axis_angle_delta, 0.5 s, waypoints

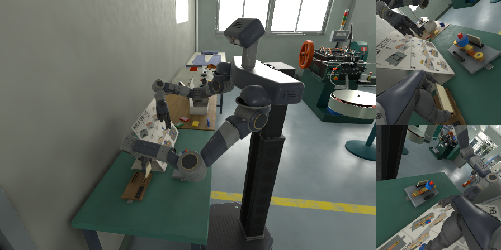R 418 -258 193, 0 0 -100, -17 98 0, 96, tips 15 -12 123, 24 106 124, 6 106 125, -10 40 66, -21 39 60. L 527 41 103, 0 0 -100, 27 96 1, 49, tips 15 -3 124, 15 -90 125, 6 -44 63, -10 -42 56, -22 -42 51. Base. Camera 404 918 805, -9 -88 -47, -99 11 -2

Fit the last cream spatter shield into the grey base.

right position: 0.0 0.0 0.0; rotation: 0.64 -0.13 0.75 0.1; thumb: 0.0 0.0 0.0; index: 0.0 0.0 0.0; middle: 0.0 0.0 0.0; ring: 0.0 0.0 0.0; little: 0.0 0.0 0.0
left position: -4.3 -3.0 5.8; rotation: -0.17 0.98 0.05 0.1; gripper: 3.4; thumb: 0.0 -1.0 0.0; index: 0.1 0.8 0.1; ring: 0.0 0.0 0.0; little: 0.0 0.0 0.0
base: 0.0 0.0 0.0
